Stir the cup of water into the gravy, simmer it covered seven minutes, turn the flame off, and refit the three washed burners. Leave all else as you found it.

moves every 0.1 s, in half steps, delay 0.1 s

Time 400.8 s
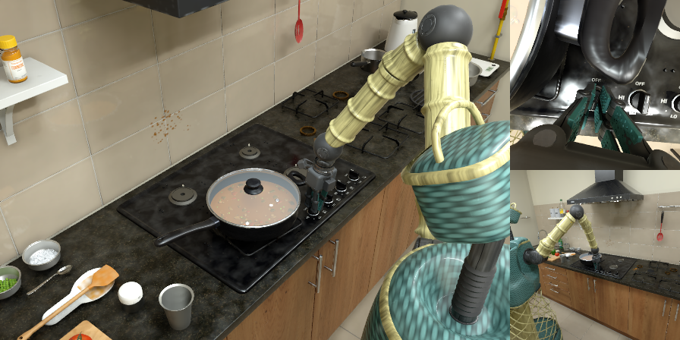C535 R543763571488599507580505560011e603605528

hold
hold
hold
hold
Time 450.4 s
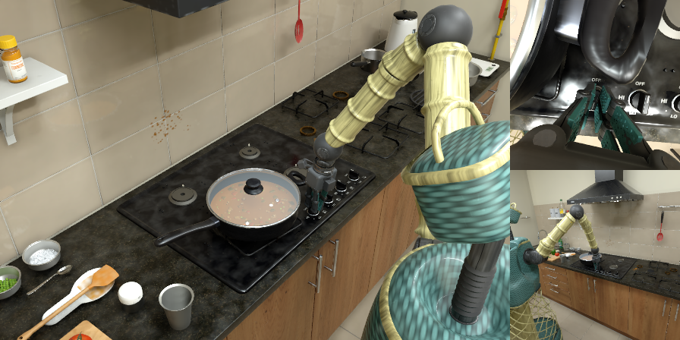C535 R543763571488599507580505560011e603605528

hold
hold
hold
hold
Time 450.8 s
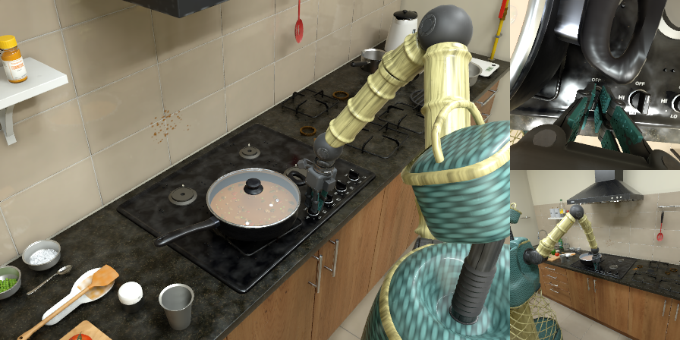C535 R543763571488599507580505560011e603605528

hold
hold
hold
hold
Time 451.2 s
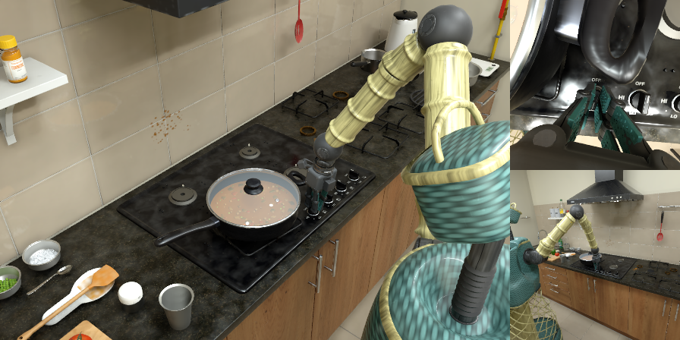C535 R543763571488599507580505560011e603605528

hold
hold
hold
hold
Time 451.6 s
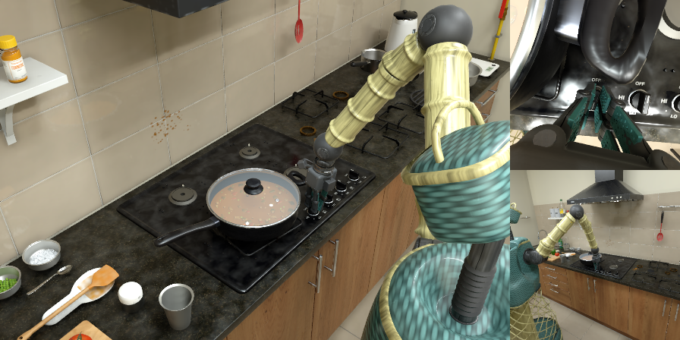C535 R543763571488599507580505560011e603605528

hold
hold
hold
hold
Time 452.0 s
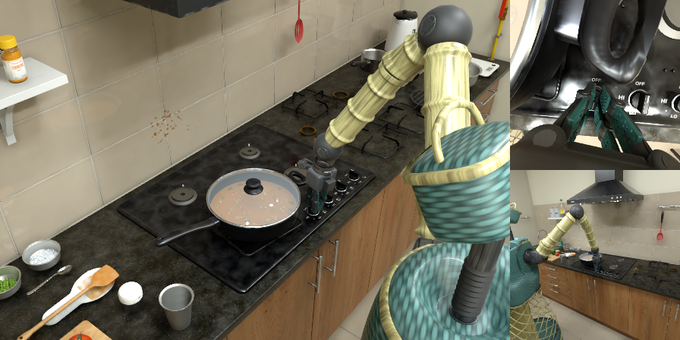C535 R543763571488599507580505560011e603605528

hold
hold
hold
hold
